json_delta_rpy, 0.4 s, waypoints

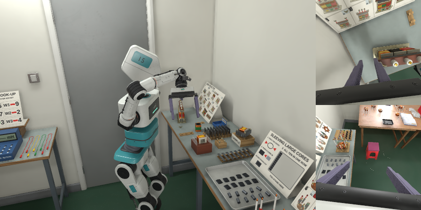R 430 -257 466, 27 -58 -77, -91 -42 0, 128. L 137 771 160, 0 0 -100, 32 -95 0, 38. Base. Camera 729 -1478 1060, -33 86 -38, 94 33 -5

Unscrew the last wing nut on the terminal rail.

{"right": {"position": {"x": -0.6, "y": -0.2, "z": 0.2}}, "left": {"position": {"x": -30.6, "y": -17.1, "z": 0.0}, "rotation": {"roll": 0.1, "pitch": 0.2, "yaw": 0.0}}}
